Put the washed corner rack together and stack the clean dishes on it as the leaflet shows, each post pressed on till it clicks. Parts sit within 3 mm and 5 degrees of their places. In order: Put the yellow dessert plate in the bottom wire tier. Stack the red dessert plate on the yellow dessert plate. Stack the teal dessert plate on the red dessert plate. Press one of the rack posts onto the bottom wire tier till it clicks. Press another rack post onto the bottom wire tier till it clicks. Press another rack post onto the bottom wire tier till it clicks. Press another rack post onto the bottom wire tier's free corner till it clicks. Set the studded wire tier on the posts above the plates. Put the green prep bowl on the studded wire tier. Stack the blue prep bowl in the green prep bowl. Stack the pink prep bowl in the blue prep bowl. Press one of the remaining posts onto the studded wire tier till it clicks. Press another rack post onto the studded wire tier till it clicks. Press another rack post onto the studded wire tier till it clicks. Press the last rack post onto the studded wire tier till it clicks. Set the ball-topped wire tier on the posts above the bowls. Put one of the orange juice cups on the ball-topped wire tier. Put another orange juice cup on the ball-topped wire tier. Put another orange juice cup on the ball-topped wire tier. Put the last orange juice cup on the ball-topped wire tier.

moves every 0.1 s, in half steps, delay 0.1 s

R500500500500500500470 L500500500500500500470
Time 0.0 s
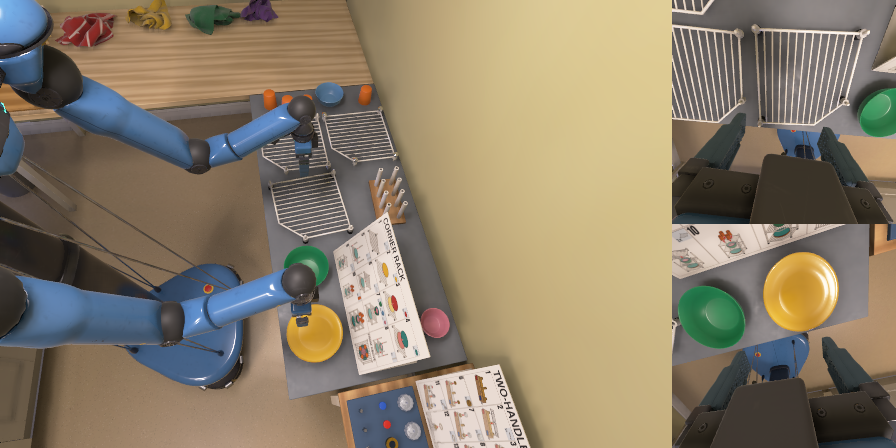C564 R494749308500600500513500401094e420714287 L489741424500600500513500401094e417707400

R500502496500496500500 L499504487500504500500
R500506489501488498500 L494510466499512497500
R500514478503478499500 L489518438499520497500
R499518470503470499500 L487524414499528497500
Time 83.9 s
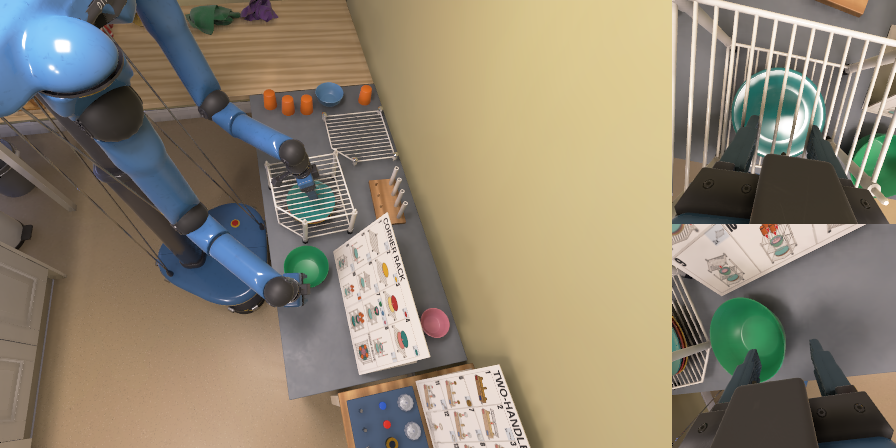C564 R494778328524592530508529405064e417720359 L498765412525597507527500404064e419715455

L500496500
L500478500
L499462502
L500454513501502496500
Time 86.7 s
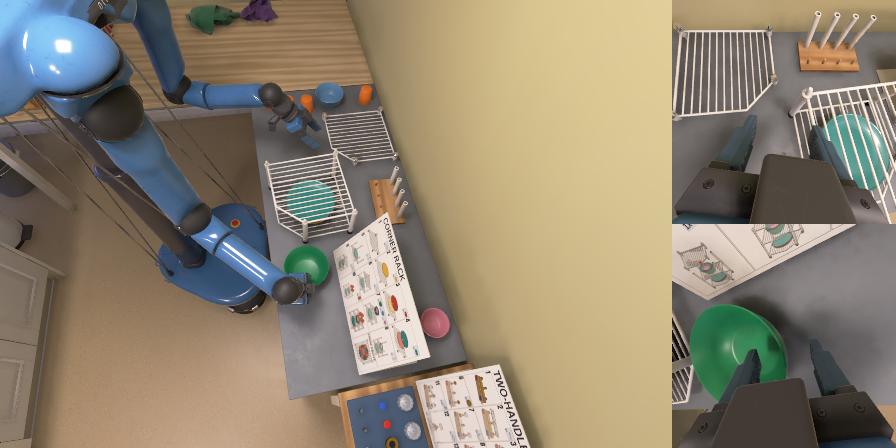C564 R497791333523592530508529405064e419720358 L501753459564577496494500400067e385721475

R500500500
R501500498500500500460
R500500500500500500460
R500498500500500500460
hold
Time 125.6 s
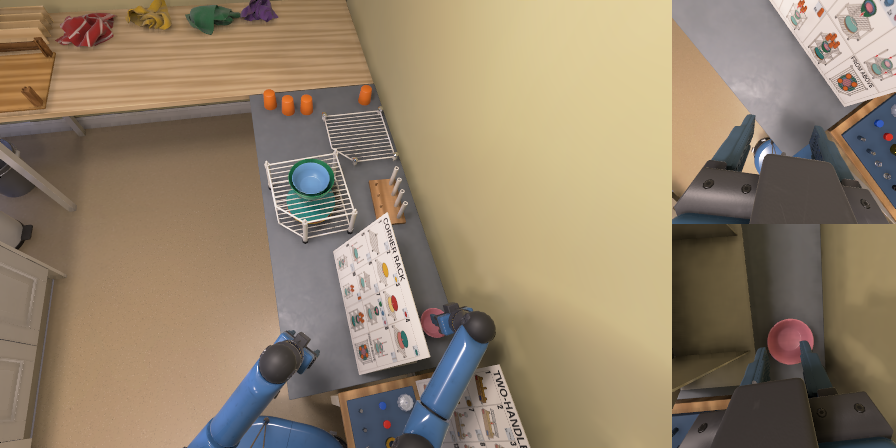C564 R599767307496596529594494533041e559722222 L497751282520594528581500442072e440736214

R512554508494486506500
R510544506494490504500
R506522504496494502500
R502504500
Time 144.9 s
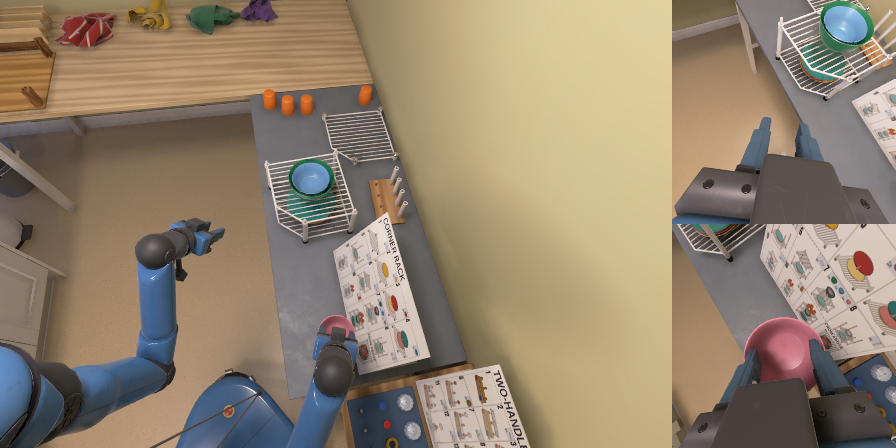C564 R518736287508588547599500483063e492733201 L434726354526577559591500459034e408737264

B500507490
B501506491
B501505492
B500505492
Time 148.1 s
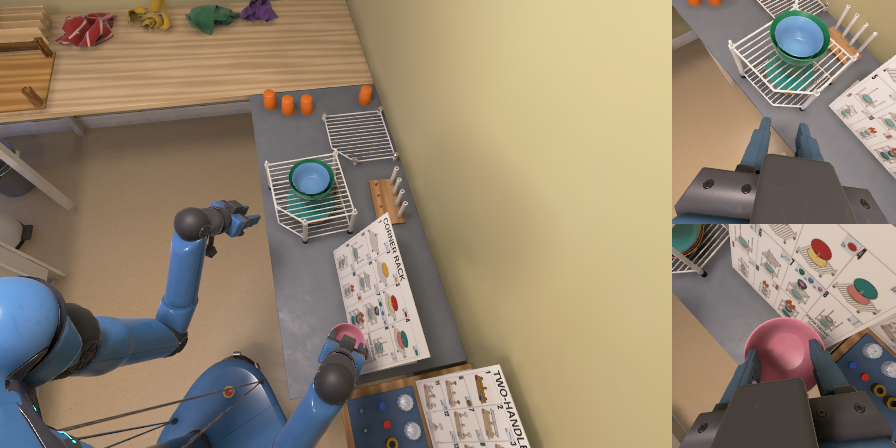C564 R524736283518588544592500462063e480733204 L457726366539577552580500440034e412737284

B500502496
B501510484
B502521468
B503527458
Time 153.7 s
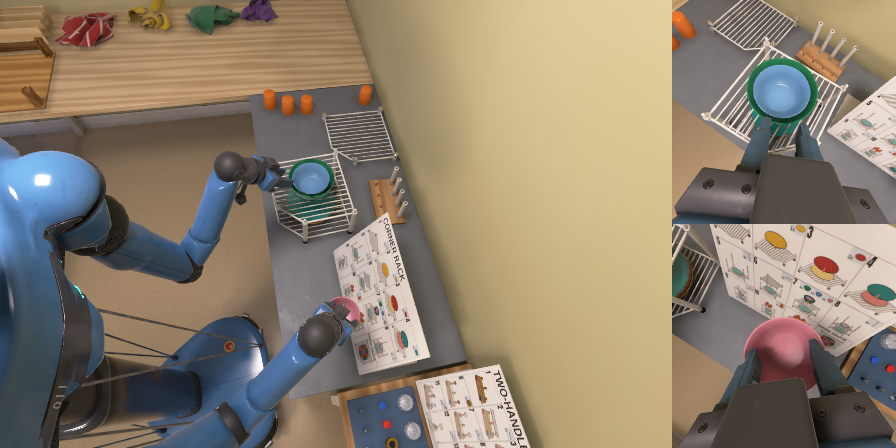C564 R522736300529588537579500438063e458733236 L479726398551577539561500421034e413737330

hold
B500501499
B500502499
B500503499
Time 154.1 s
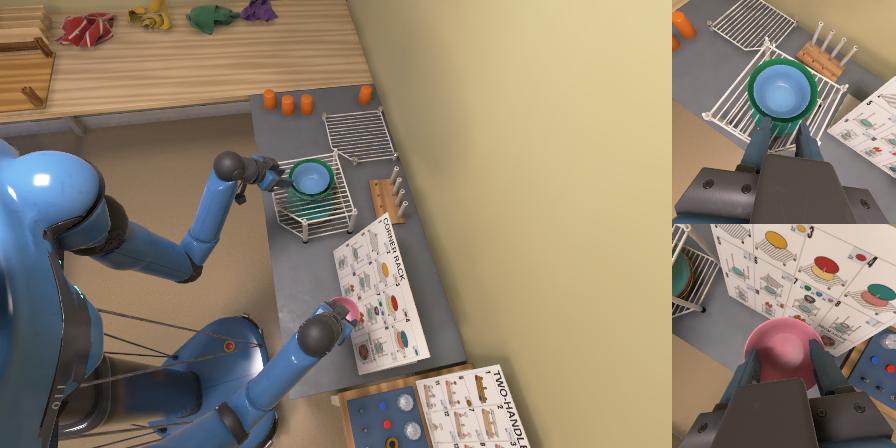C564 R522736299529588537579500438063e458733236 L479726398551577539561500421034e413737330

B500503499
B500503498
B500504498
B500505498
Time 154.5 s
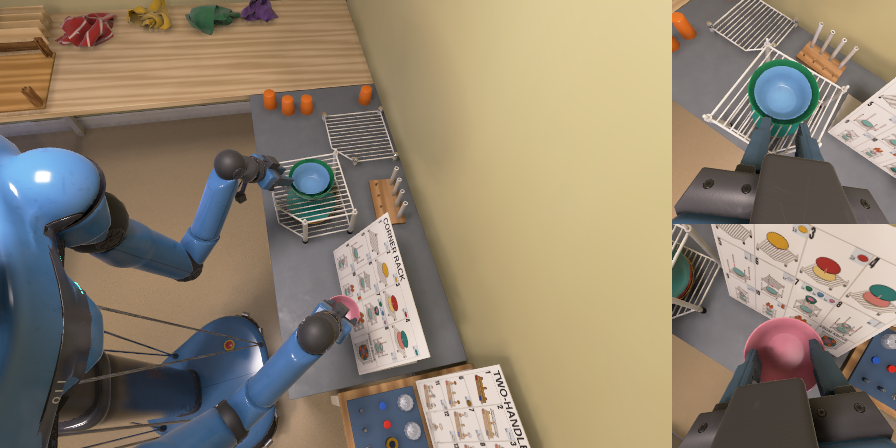C564 R521736300529588537579500438063e458733237 L479726399551577539561500421034e413737332

B500506497
B500506497
B501507497
B501508496
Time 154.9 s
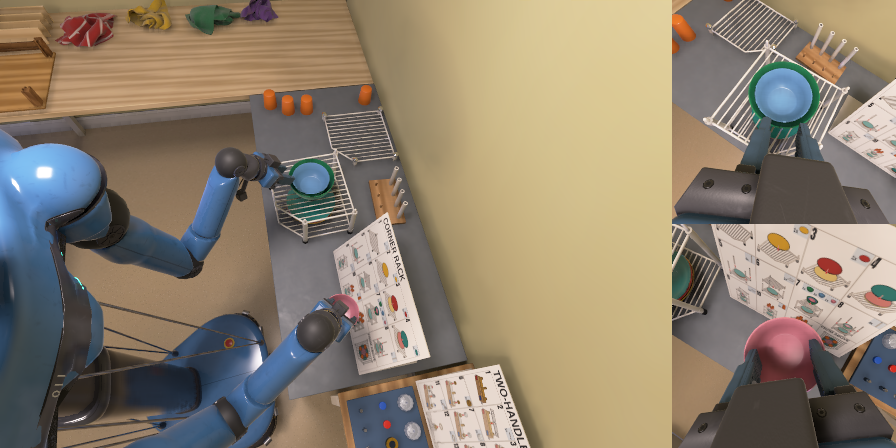C564 R521736302529588537578500437063e457733239 L479726400551577539560500420034e413737334

B500508496
B500508496
B500509496
B500509496
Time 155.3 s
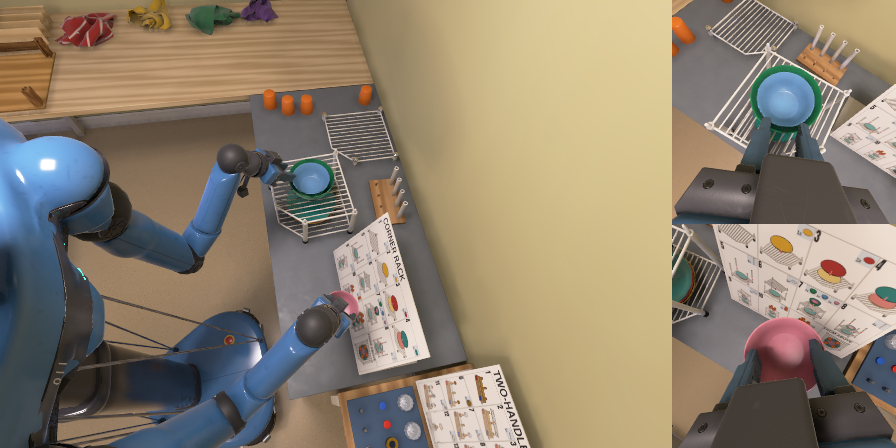C564 R521736304530588536577500437063e456733242 L480726403552577538559500419034e413737337

B500509496
B501510495
B501510495
B501510495
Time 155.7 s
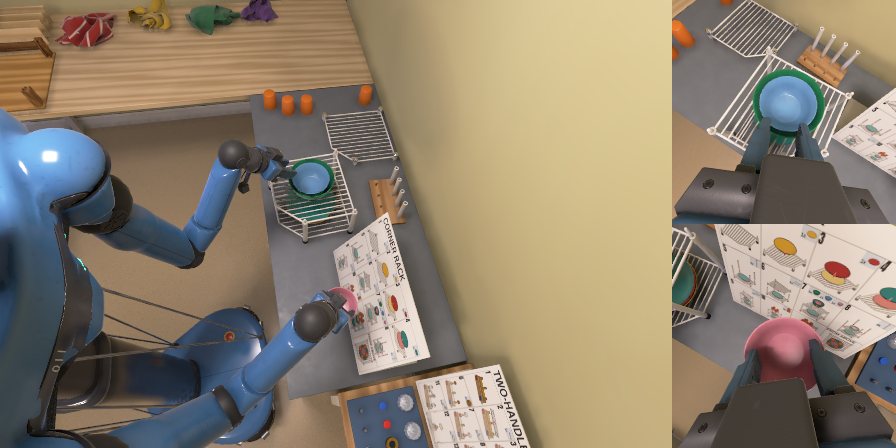C564 R520736306530588536576500435063e454733245 L481726406552577538558500419034e413737341

B500511495
B500511495
B500510495
B500510495
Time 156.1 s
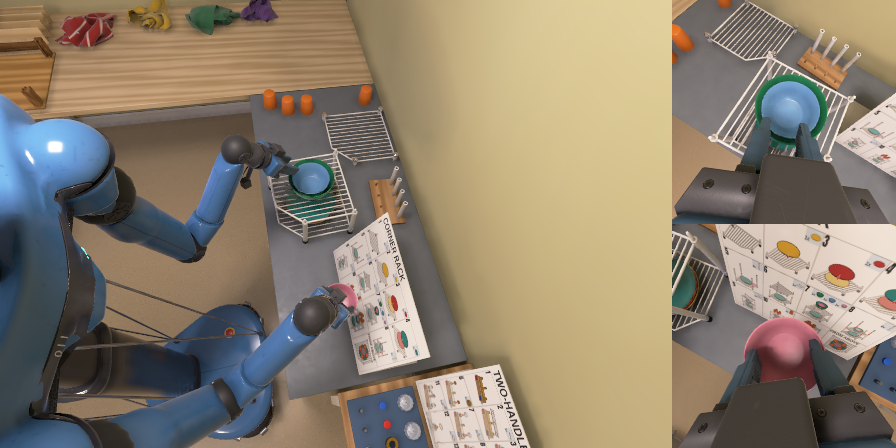C564 R520736309531588536575500434063e453733249 L482726409553577537557500418034e413737345

B500511495
B501511495
B501510495
B501510495
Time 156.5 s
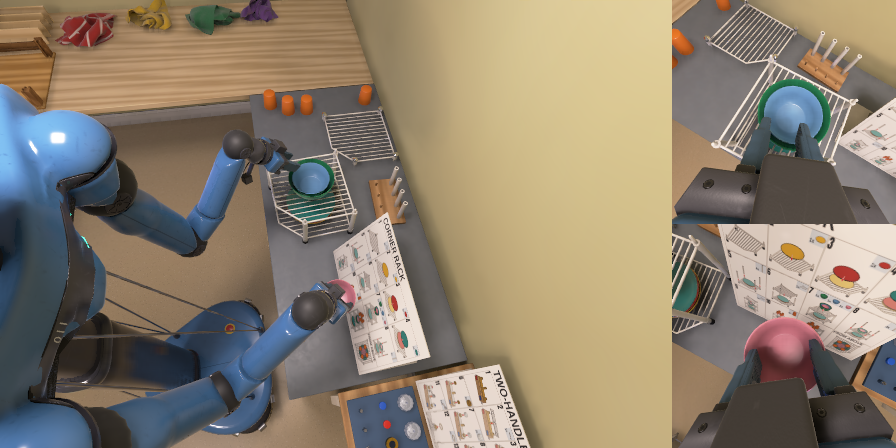C564 R519736312532588535574500433063e451733252 L483726412553577536556500417034e413737350

B500510495
B500510496
B500509496
B500509496
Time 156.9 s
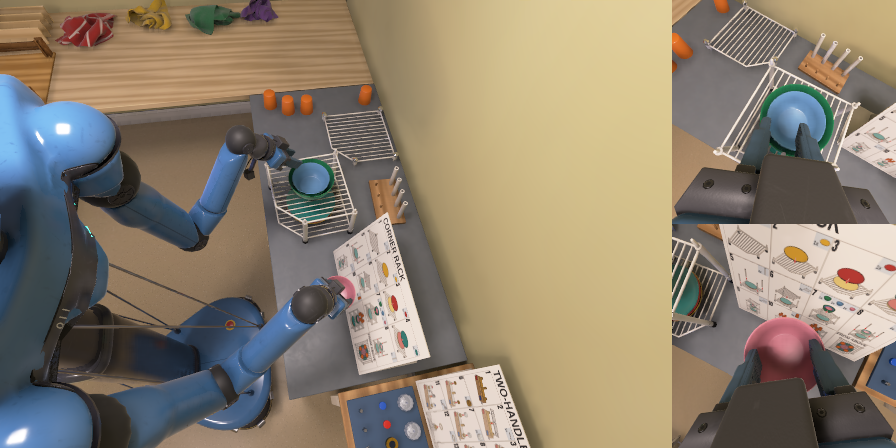C564 R519736314532588535573500432063e450733256 L484726416554577535554500416034e413737354

B500508496
B501508496
B501507496
B500507497
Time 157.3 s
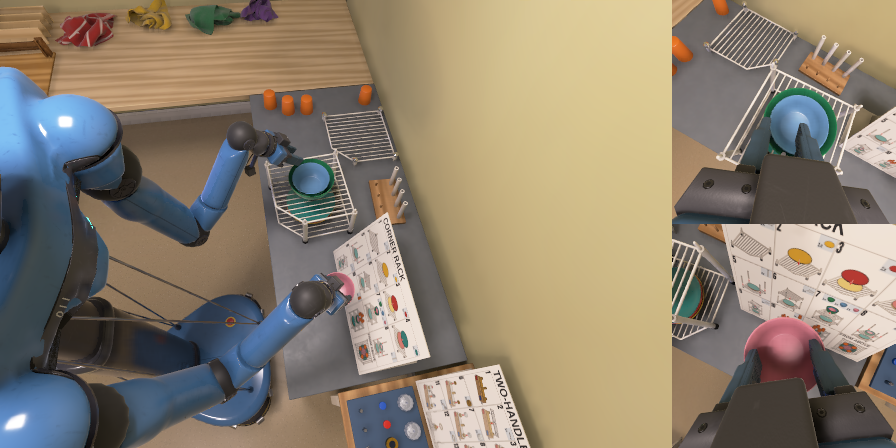C564 R519736316533588534572500431063e449733259 L485726418554577534553500415034e414737357

B500506497
B500506497
B500505498
B500505498
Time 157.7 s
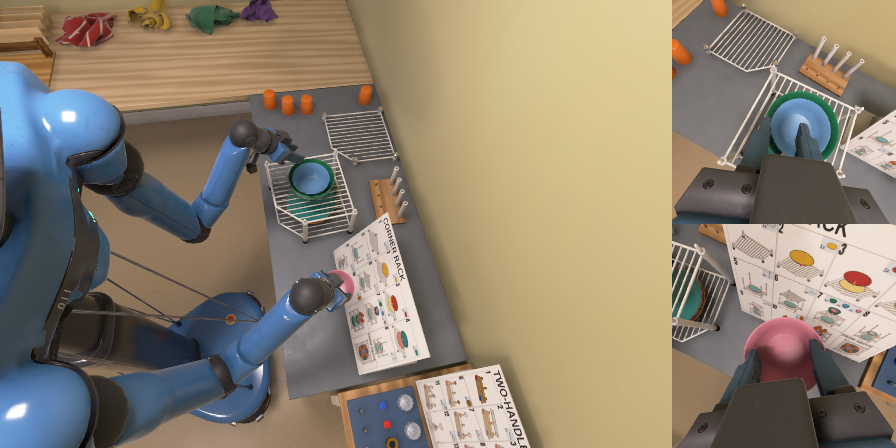C564 R518736318533588534572500430063e448733261 L486726420555577534552500415034e414737360

B500504498
B500503498
hold
B500501500
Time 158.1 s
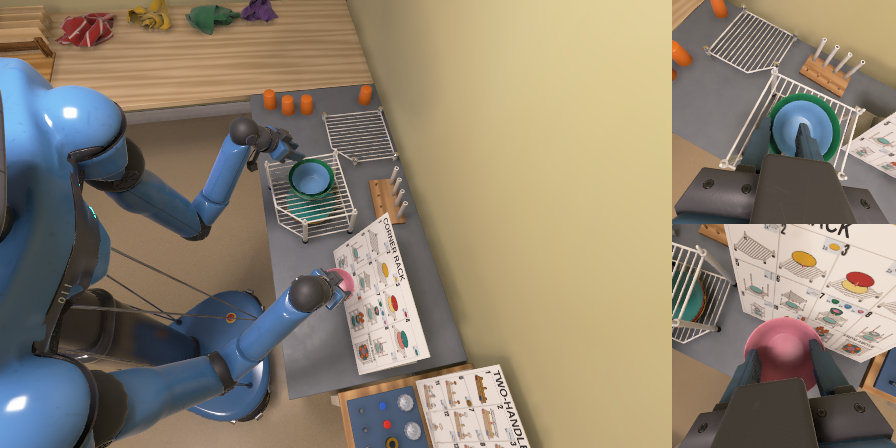C564 R518736319533588534571500430063e448733263 L487726421555577533552500415034e414737362

hold
hold
B500501499
B500502499
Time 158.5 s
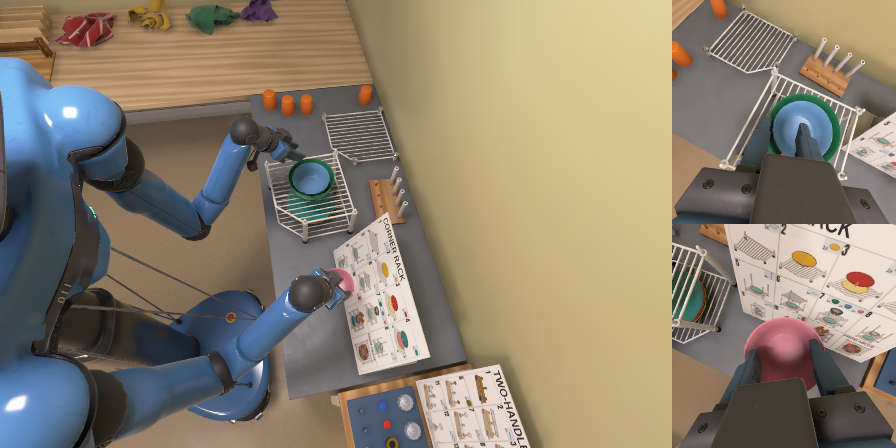C564 R518736319533588534571500430063e448733263 L487726421555577533552500415034e414737362

B501502499
B501503499
B500504498
B500504498
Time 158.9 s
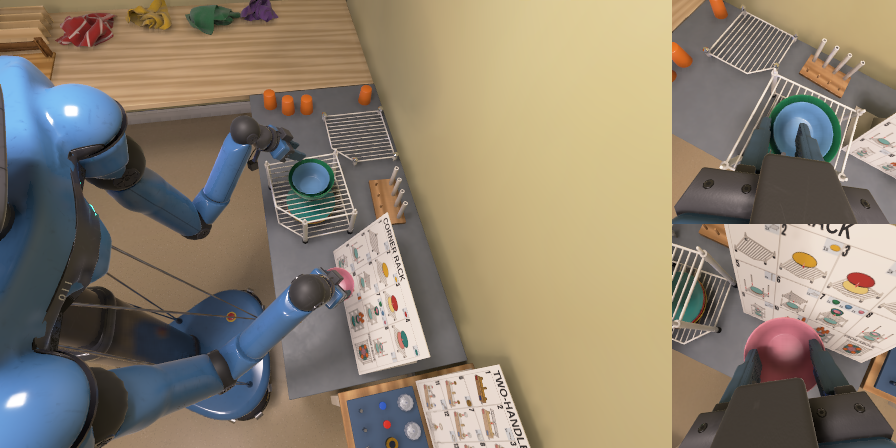C564 R518736320533588534571500430063e448733264 L487726422555577533552500414034e414737363

B500505498
B500506497
B500506497
B500506497
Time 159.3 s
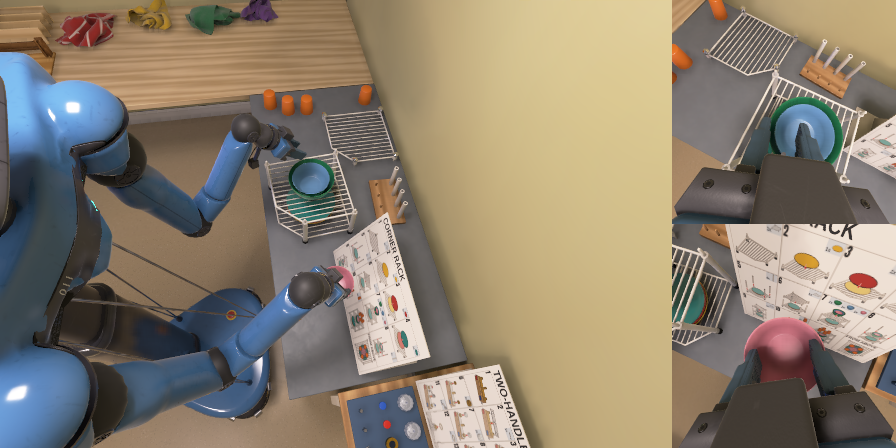C564 R518736321533588533571500429063e447733266 L488726424555577533551500414034e414737365

B500507497
B501508496
B501509496
B500509496
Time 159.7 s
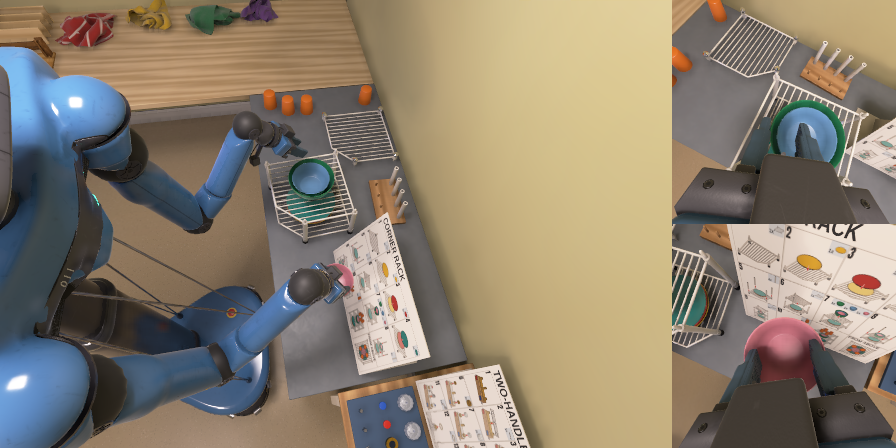C564 R518736323534588533570500428063e446733268 L488726426556577532550500413034e415737368

B500509496
B500509495
B500510495
B500510495
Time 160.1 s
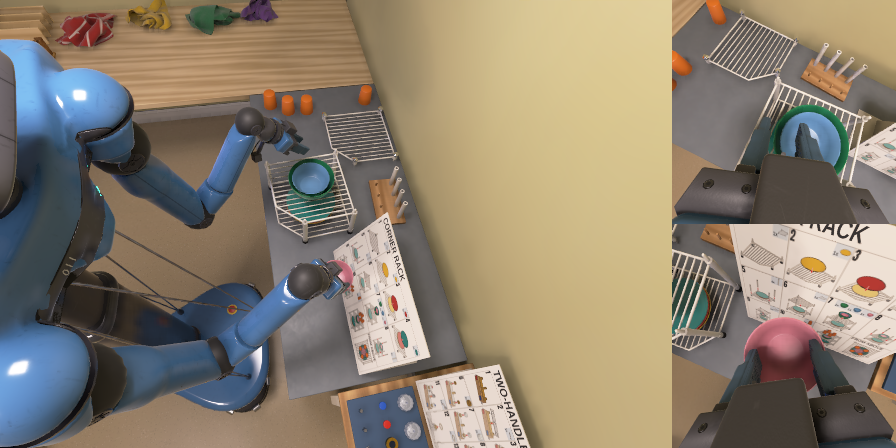C564 R518736325534588532569500428063e445733271 L490726429556577531549500413034e415737372

B501510495
B501510495
B500511495
B500511495
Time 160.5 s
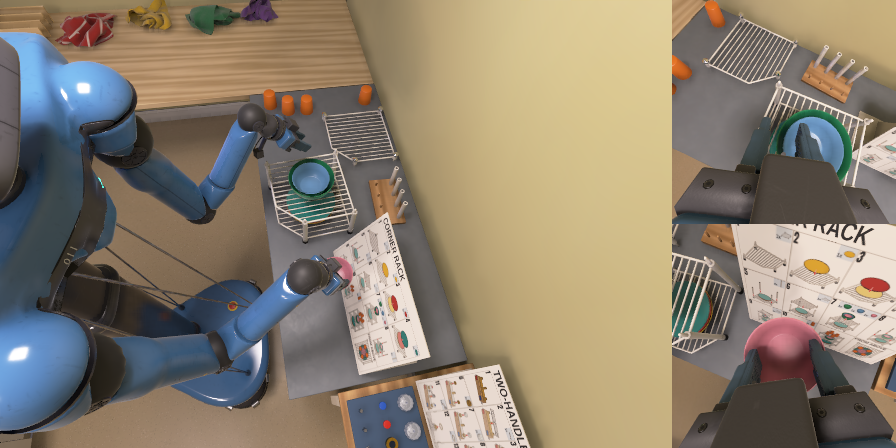C564 R518736328535588532568500426063e444733275 L491726431557577531548500412034e416737376

B501511495
B501510495
B500510495
B500510495
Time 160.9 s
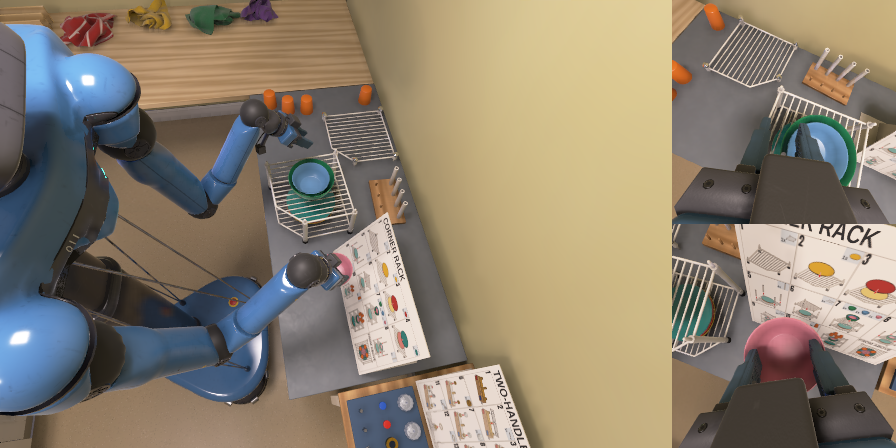C564 R517736331535588531567500425063e443733279 L493726435557577530546500411034e416737380

B500510495
B500510496
B501510496
B501509496
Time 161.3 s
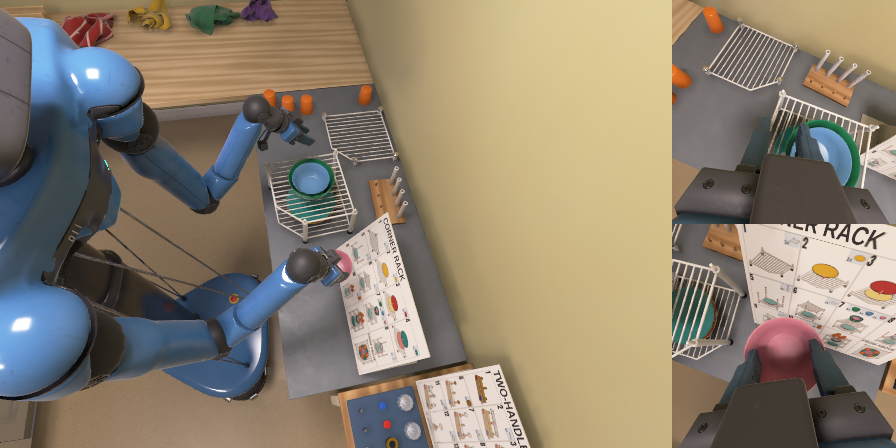C564 R517736333536588531565500424063e442733283 L494726438557577529545500411034e417737384

B500509496
B500508496
B500508496
B500507496
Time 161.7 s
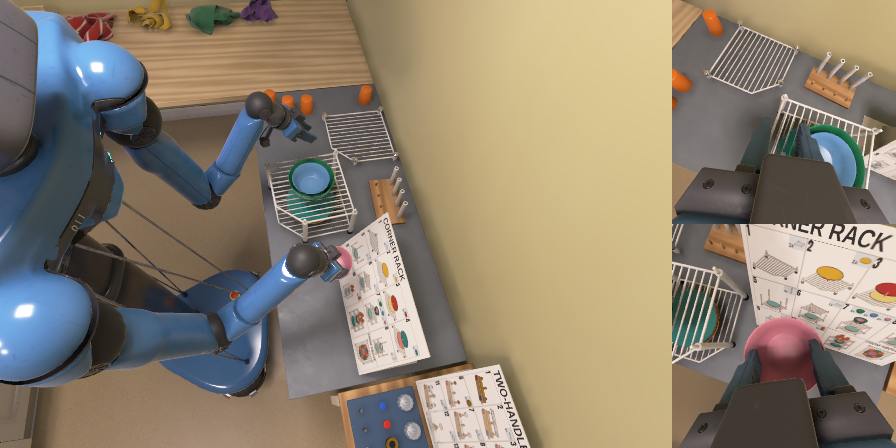C564 R517736336536588530564500424063e442733286 L495726440558577528544500410034e417737388

B500507497
B501506497
B501506497
B500505498
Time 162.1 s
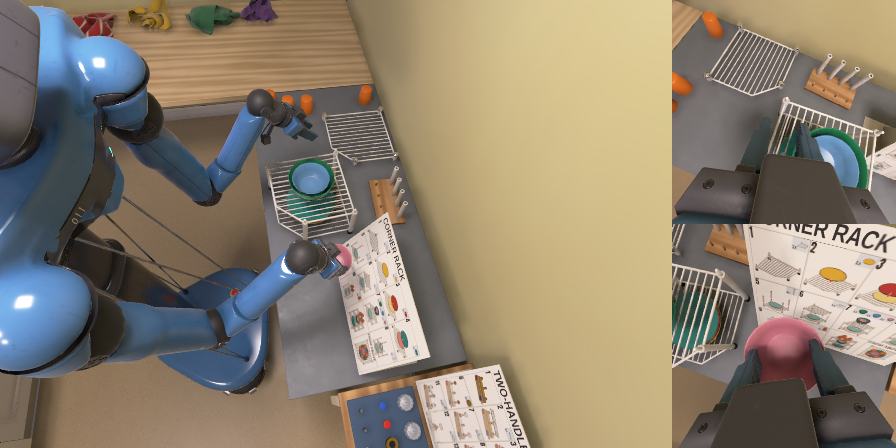C564 R517736337536588530564500423063e441733289 L496726442558577528543500410034e418737391

B500504498
B500503498
B500503499
B500503499
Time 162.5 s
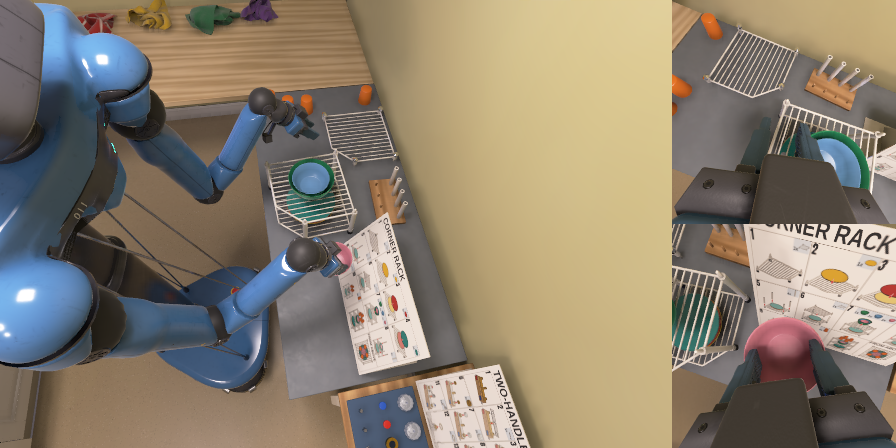C564 R517736338537588530563500422063e441733290 L497726444558577527542500409034e418737392

hold
hold
hold
B500501499
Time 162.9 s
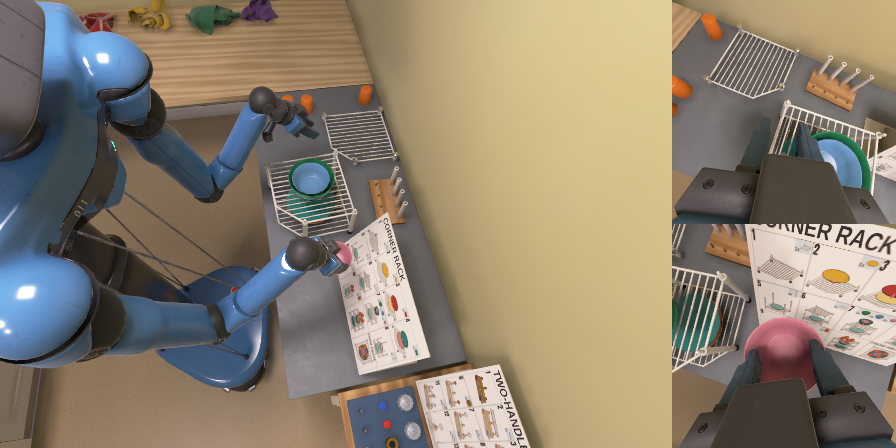C564 R517736339537588530563500422063e441733291 L497726444558577527542500409034e418737393

hold
B500502499
B500503499
B500504498
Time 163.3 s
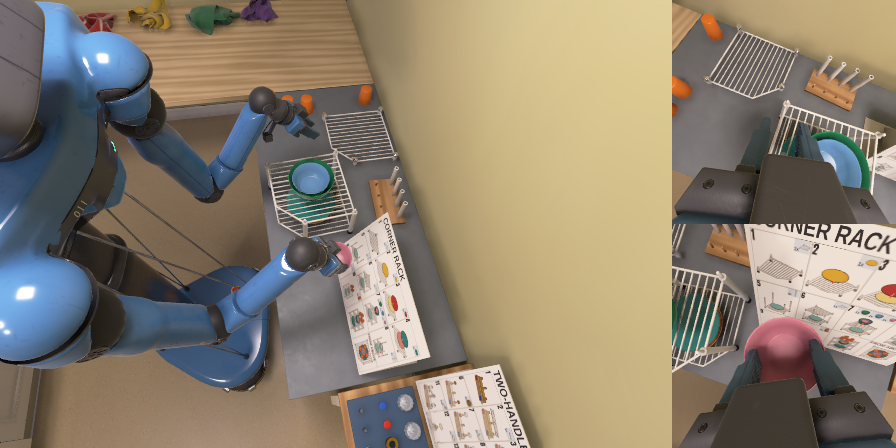C564 R517736339537588530563500422063e441733291 L498726444558577527542500409034e419737394

B500505498
B500505498
B500505497
B500506497
